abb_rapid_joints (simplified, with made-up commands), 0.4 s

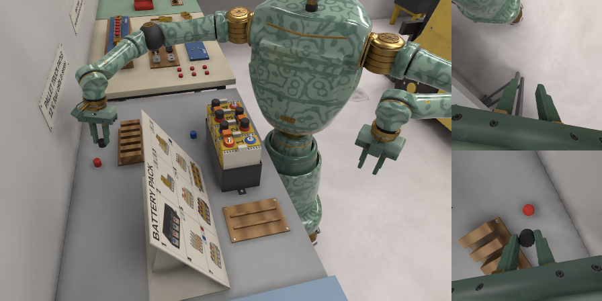R joints 91 62 -84 65 -118 88 -44, 586 -514 77, 19 2 -98, 36 -93 5, 26. L joints 97 76 -87 136 123 -109 86, 364 300 117, 0 0 -100, 17 99 0, 32. Torso joints 257. Base. Camera 1128 207 772, -66 -32 -68, -44 90 1
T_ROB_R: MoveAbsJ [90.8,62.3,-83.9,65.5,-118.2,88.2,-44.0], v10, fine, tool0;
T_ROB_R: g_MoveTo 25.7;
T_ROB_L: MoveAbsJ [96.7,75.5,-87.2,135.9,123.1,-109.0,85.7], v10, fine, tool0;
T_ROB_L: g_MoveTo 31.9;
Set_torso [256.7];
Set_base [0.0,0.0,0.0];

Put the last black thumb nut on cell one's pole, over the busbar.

T_ROB_R: MoveAbsJ [106.7,60.8,-89.7,78.6,-123.9,107.8,-67.4], v400, fine, tool0;
T_ROB_R: g_MoveTo 0.2;
T_ROB_L: MoveAbsJ [96.7,75.6,-87.2,135.9,123.0,-108.9,85.6], v10, fine, tool0;
